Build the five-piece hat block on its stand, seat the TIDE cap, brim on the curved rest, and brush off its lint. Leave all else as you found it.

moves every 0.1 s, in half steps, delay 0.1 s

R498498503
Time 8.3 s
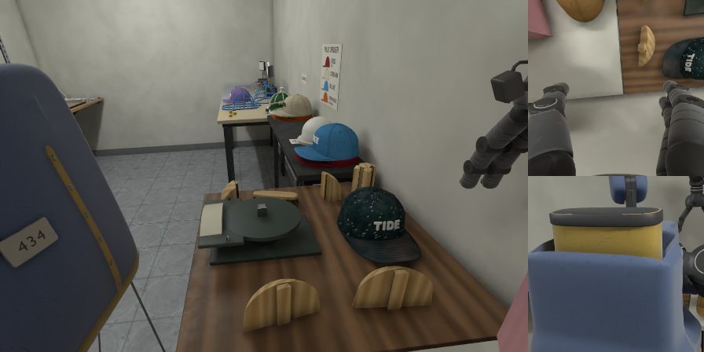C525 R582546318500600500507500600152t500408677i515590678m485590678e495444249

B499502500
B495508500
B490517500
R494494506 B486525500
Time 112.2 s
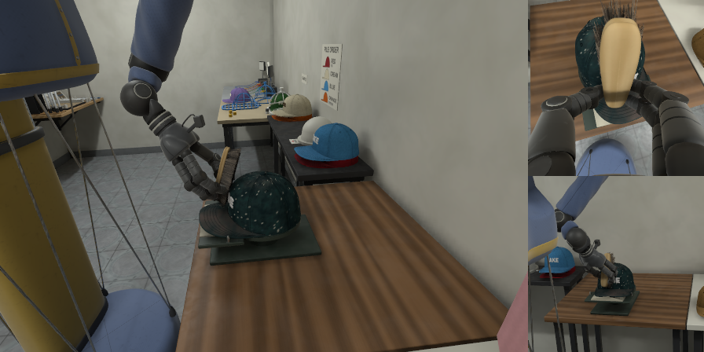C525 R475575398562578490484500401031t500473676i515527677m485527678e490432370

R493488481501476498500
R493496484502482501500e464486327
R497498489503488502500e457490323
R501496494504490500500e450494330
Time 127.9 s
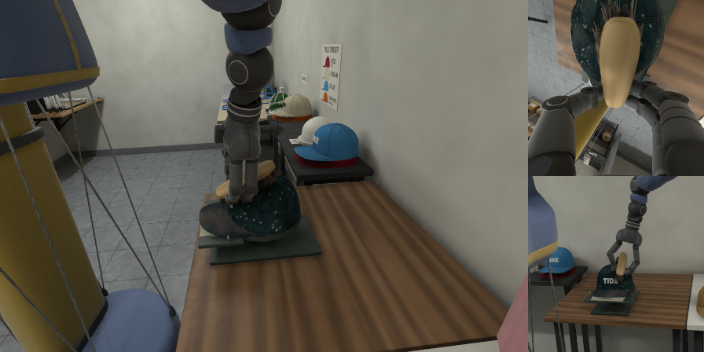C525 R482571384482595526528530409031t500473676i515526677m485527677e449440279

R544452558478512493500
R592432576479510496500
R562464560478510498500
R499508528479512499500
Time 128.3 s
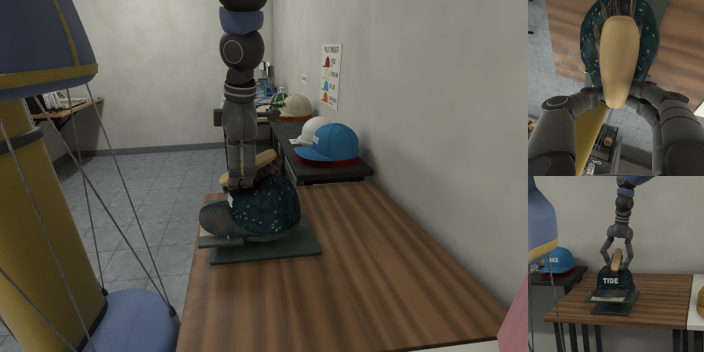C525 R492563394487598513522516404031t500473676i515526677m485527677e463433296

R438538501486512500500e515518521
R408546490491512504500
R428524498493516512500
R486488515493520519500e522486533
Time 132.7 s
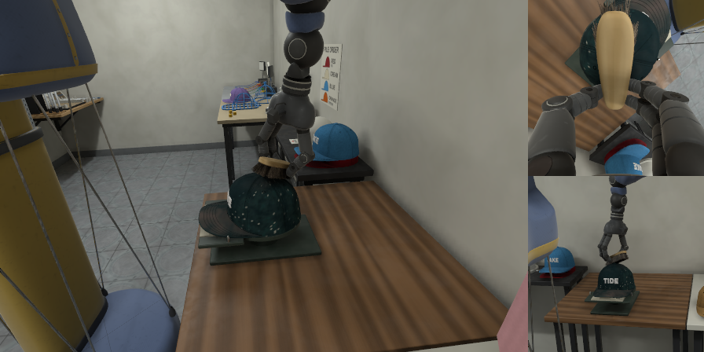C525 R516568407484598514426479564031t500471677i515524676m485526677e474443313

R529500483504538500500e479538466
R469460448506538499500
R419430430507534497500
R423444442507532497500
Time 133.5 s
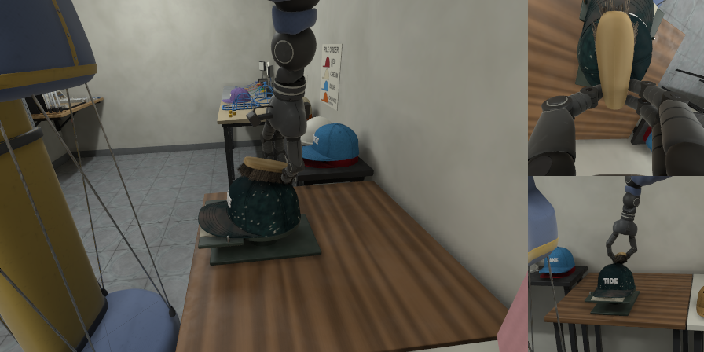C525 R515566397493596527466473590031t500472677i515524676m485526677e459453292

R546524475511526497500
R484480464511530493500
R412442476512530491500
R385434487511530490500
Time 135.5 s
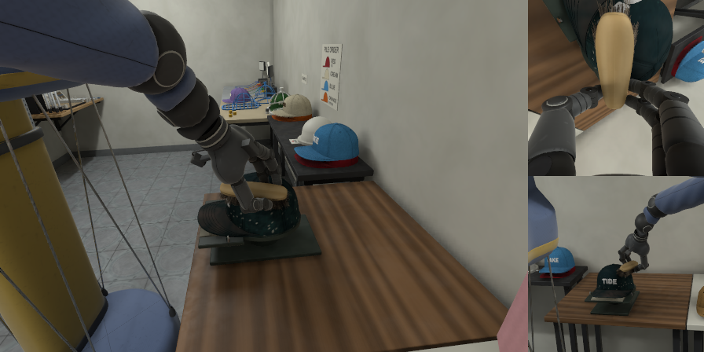C525 R504571379546580539520448583031t500471677i515524676m485526677e411467256

R509482520499482521500
R519466531498468541500
R536468537490468546500e622470569
R544486535482472541500e630480586
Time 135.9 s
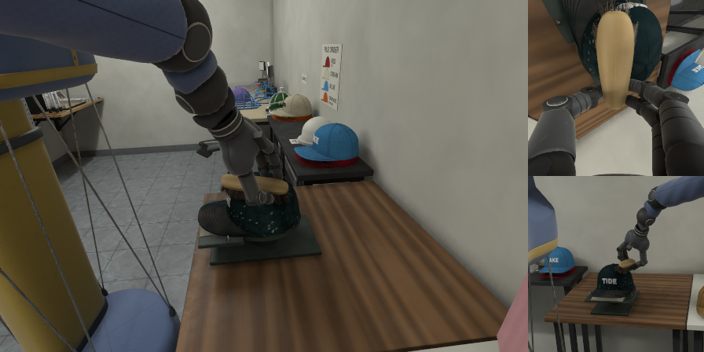C525 R505568382530585543517451585031t500472677i515524676m485526677e420464260

R547492534477474537500e637476602
R543494534476476535500e636474615
R535498534477476533500e625472620
R531502533478478531500
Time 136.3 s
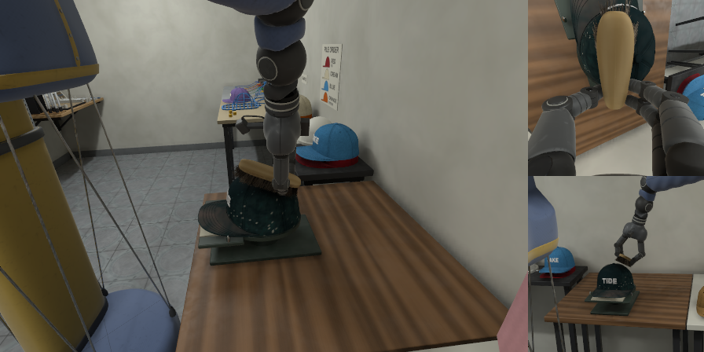C525 R515567389496594533510468594031t500472677i515524676m485526677e452458285

R529502532480478532500
R529502532481478531500
R524504529482482529500
R517506525485486524500
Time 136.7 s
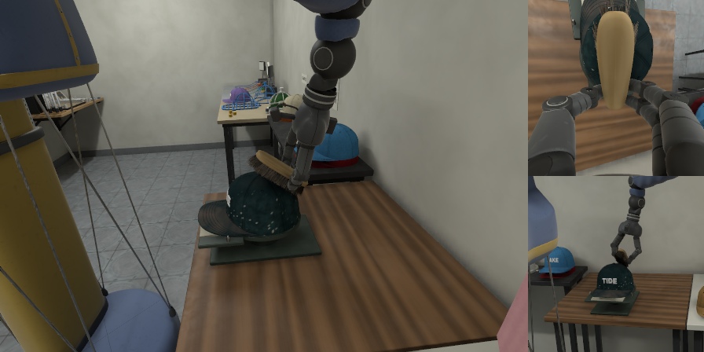C525 R520568394474594520502480598031t500472677i515524676m485526677e468455305

R512508522486486522500e557486620
R509508520487488520500e557468625
R511506521487488520500e558454642
R512508519487488520500e550458654
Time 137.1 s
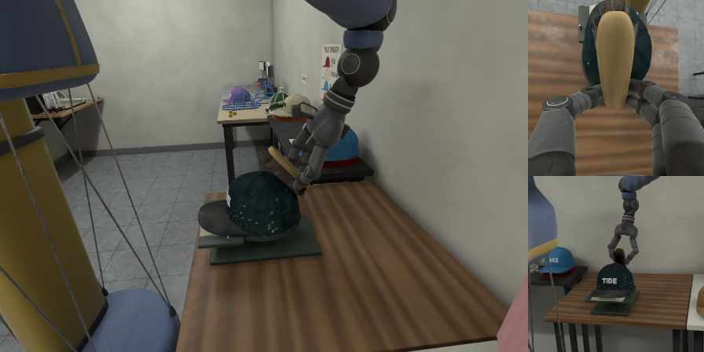C525 R523571398457590509495488599031t500472677i515524676m485526677e480451328

R512514522488490519500e539480656
R509526524489492514500e529500650
R503534525488494511500e519516646
R499536525488494511500e512530654
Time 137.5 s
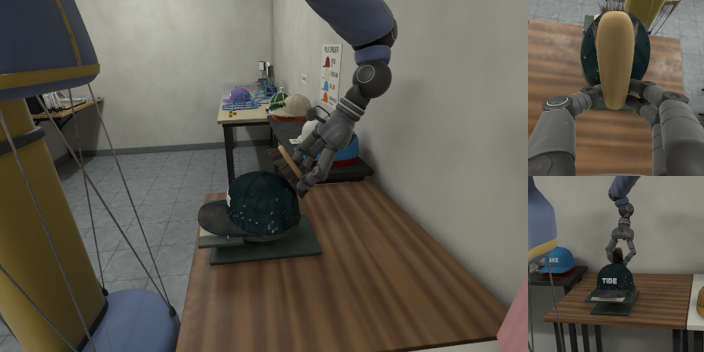C525 R525574402445584499490494599031t500472677i515524676m485526677e489446357

R500536523488496511500e498542650
R501526498493520507500e502534569
R500516467497548505500e496516457
R496510439500564504500e493506383
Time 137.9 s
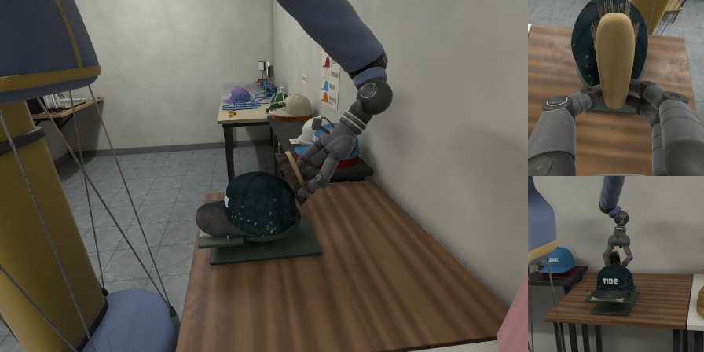C525 R527581405438579495492500600031t500472677i515525676m485526678e490450381

R491514435502564504500e488522356
R487514442502560504500e476534346
R481512451502556504500m500478492
R477512457504552505500
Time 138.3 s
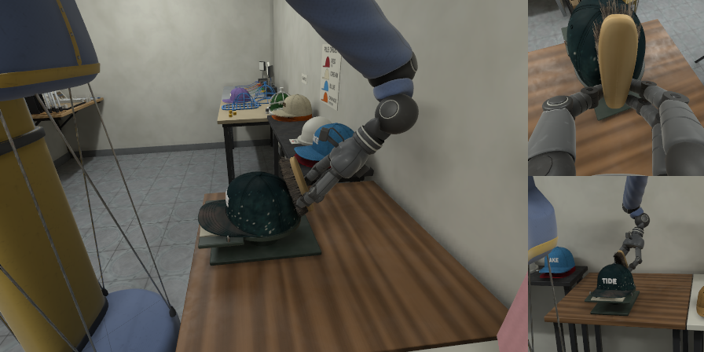C525 R527583393440576525539501592031t500473676i515526676m485527678e486453347

R472502459505548503500t500529488i500478494m500478492
R468492461503546502500
R468484464504546500500
R468486468504544500500
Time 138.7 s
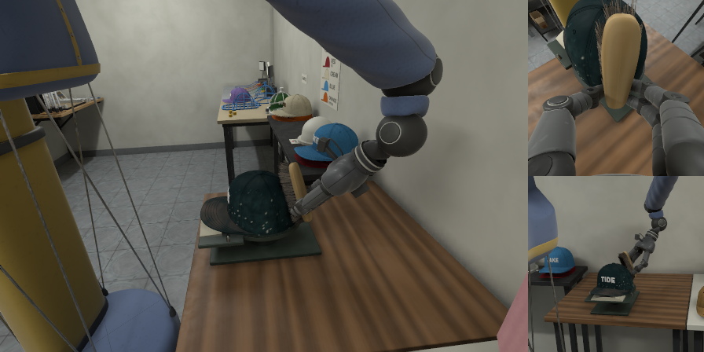C525 R524583385449574545567502574031t500474676i515527677m485528678e472460314

R463494472504544500500
R462500478504544500500
R455504481504546500500
R448506482503550499500t500527488i500476492m500476492e383546382
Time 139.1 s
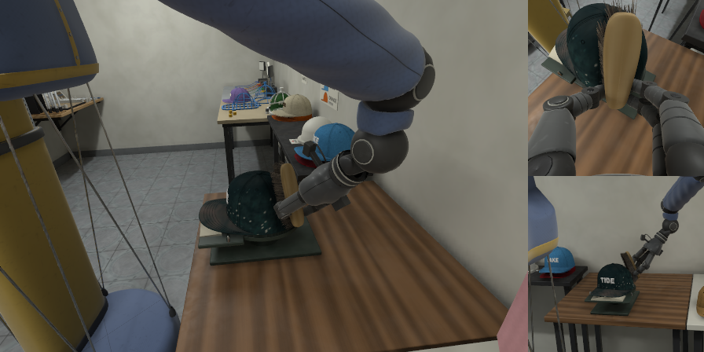C525 R517583379465572560587501550031t500474676i515527677m485529678e452468288

R442508480502552501500
R439500485503556499500
R439490492501560498500
R436474498501564498500
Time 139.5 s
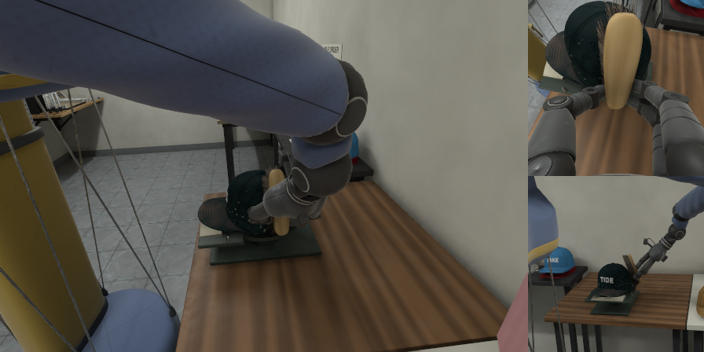C525 R507584374490572569599501514031t500475676i515528678m485529678e424475265

R430456503502566497500e351494417
R429450512501566494500
R436462524499566490500
R442482532495564485500
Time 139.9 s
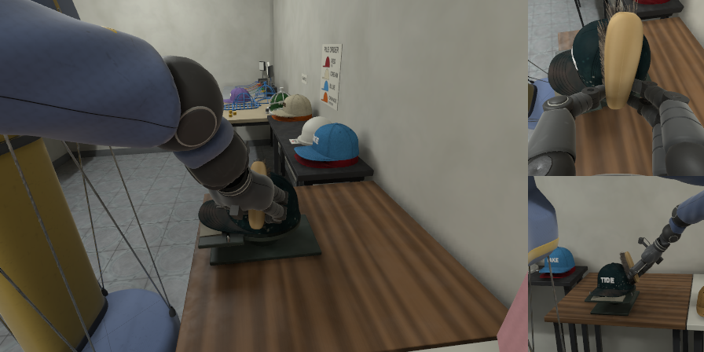C525 R495577376523572565595498469031t500475676i515528678m485529678e397474252

R447490535490556478500
R450494535487550475500
R460496534483540478500
R473496528483530482500e496544514
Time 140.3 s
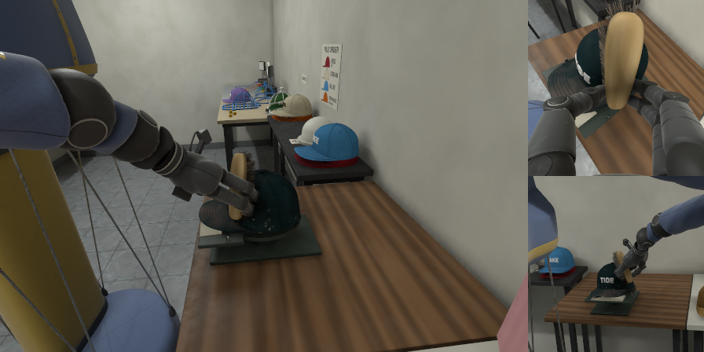C525 R484576381554571544575482436031t500475675i515528678m485529678e388481251

R480496525483522482500e503546518
R481498526482520484500
R481500526482520484500
R485498517487516490500
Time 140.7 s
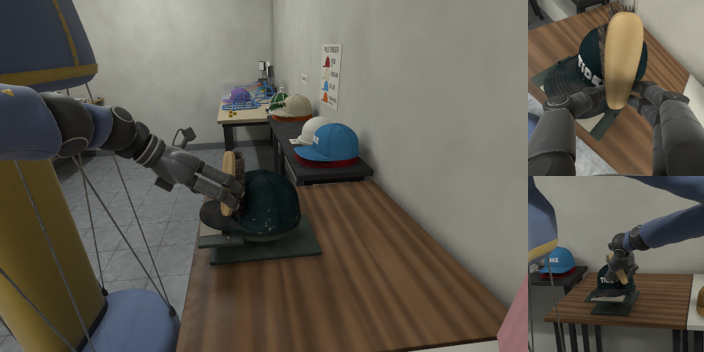C525 R481576385568569525562466429031t500475675i515528678m485529679e390493256

hold
R501496503498504496500
hold
hold
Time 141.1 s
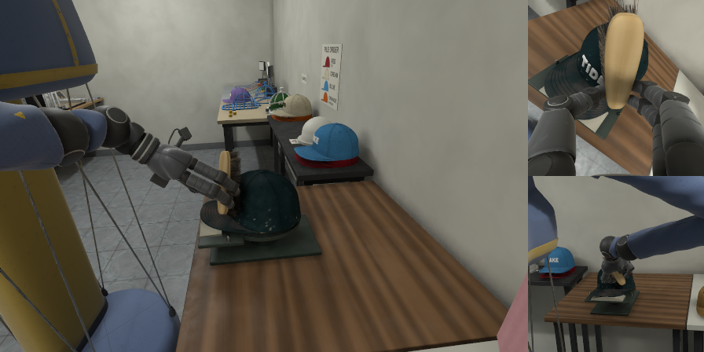C525 R479577387571568519557461427031t500475675i515528678m485529679e389498258

hold
R511496493507492504500
R519500481514482511500
R522502472518478516500
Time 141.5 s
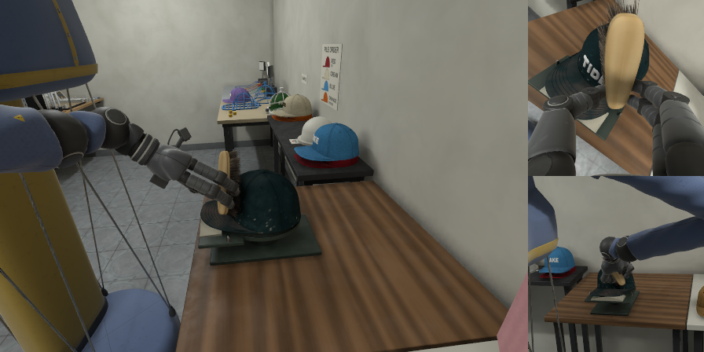C525 R480577386569568524560464429031t500475675i515528678m485529679e389491255

R523504470520478517500
R528496470521474520500
R534486465518464523500
R544482464517456525500
